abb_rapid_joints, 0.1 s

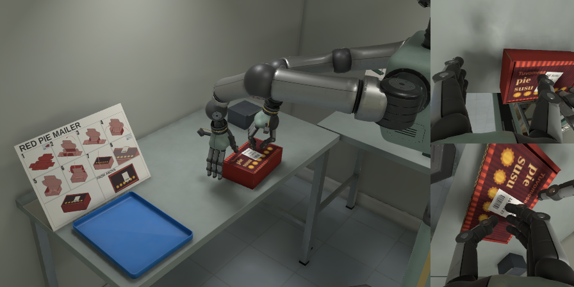R joints 68 13 -77 80 -84 -31 120, 572 1 114, 20 8 -98, 83 51 21, 13, tips 0 -16 145, 23 14 146, 0 15 147, -23 13 146. L joints 94 19 -128 66 -50 27 -126, 626 148 92, -7 -19 -98, 1 -98 19, 126, tips 0 76 145, 23 -74 147, 0 -74 147, -23 -74 147. Torso joints 815. Base. Camera -133 1375 1051, 47 -71 -52, -83 -56 2
T_ROB_R: MoveAbsJ [68.3,12.6,-77.0,80.3,-83.7,-31.0,119.9], vmax, fine, tool0;
T_ROB_R: g_MoveTo 13.0;
T_ROB_R: Set_thumb [0.0,-16.1,144.9];
T_ROB_R: Set_index [23.0,14.1,146.3];
T_ROB_R: Set_middle [0.0,14.5,147.1];
T_ROB_R: Set_ring [-23.0,13.5,146.2];
T_ROB_L: MoveAbsJ [93.6,18.7,-127.7,65.9,-50.1,27.1,-125.9], vmax, fine, tool0;
T_ROB_L: g_MoveTo 126.1;
T_ROB_L: Set_thumb [0.0,75.7,145.0];
T_ROB_L: Set_index [23.0,-74.3,146.6];
T_ROB_L: Set_middle [0.0,-74.1,146.8];
T_ROB_L: Set_ring [-23.0,-74.2,146.9];
Set_torso [815.0];
Set_base [0.0,0.0,0.0];

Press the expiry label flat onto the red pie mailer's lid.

T_ROB_R: MoveAbsJ [74.4,4.8,-84.0,62.4,-83.5,-19.7,114.3], vmax, fine, tool0;
T_ROB_R: Set_thumb [0.0,-16.3,144.4];
T_ROB_R: Set_index [23.0,14.2,146.3];
T_ROB_R: Set_middle [0.0,14.5,147.4];
T_ROB_R: Set_ring [-23.0,13.1,146.3];
T_ROB_L: MoveAbsJ [92.5,19.2,-127.8,65.2,-48.8,27.1,-126.6], vmax, fine, tool0;
T_ROB_L: Set_thumb [0.0,75.4,145.0];
T_ROB_L: Set_index [23.0,-73.6,146.8];
T_ROB_L: Set_middle [0.0,-74.0,146.9];
T_ROB_L: Set_ring [-23.0,-73.5,146.8];
Set_base [0.0,0.1,0.0];
